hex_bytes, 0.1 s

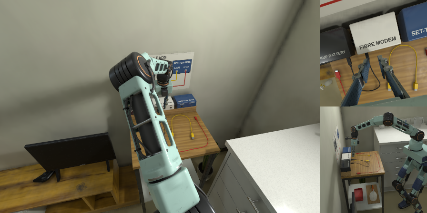R 11 574 727, -3 98 17, 98 -1 21, 28. Base. Camera 698, 0 63 78, 100 0 0

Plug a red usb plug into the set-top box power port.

7C6910802800800800CC2800800800
